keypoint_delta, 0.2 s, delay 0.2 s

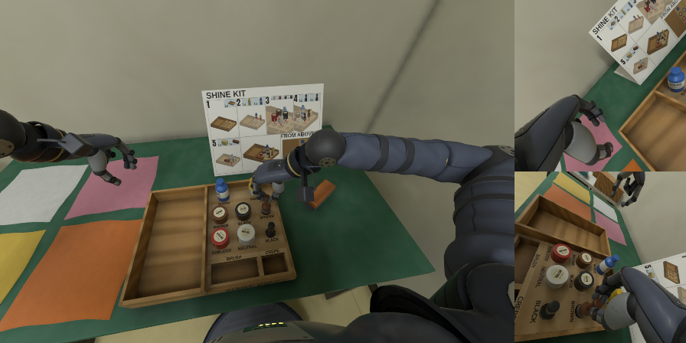R 26 430 285, 0 100 0, -95 0 30, 11, tips 16 32 124, 23 58 126, 6 58 125, -10 43 56, -22 42 51. L -331 340 296, 0 100 0, -13 0 -99, 36, tips 15 -21 125, 24 -72 125, 6 -72 126, -10 -40 66, -21 -39 59. Base. Head -12 49. Camera 542, 0 75 66, 100 0 0

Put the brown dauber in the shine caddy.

R500506500490499504510499497t501509498i499495499m500495498r500500500l500500500 L500500500t500500500r500500500l500500500 B500500500
